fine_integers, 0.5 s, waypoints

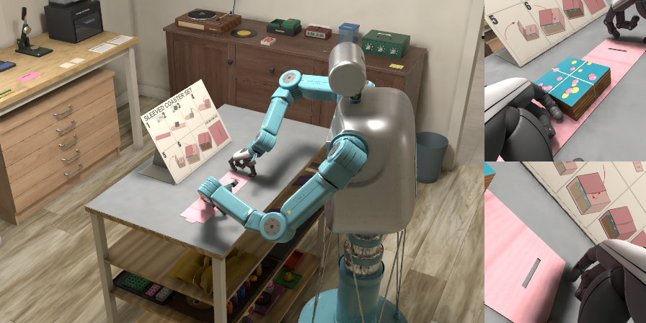R 511 -171 4, -1 -13 -99, 93 -38 4, 37, tips 14 11 112, 15 82 113, 6 43 75. L 532 90 5, -29 -30 -91, -77 64 3, 36, tips 15 -12 113, 16 -82 112, 6 -43 75. Base. Camera -29 1857 1297, 22 -83 -51, -97 -25 -1
51051,-17095,383,25214,16932,-1148,3667,1361,1114,11228,1507,8242,11306,648,4319,7451,53155,8971,476,11640,-24715,2158,3571,1512,-1181,11272,1603,-8158,11202,591,-4345,7452,0,0,0

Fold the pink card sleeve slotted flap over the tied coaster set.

51107,-16791,1029,26663,18645,-386,3733,1760,1014,11228,1504,8247,11300,647,4309,7450,52889,9103,-237,11622,-24627,1898,3693,1521,-1162,11270,1403,-8258,11402,592,-4347,7465,0,-18,1
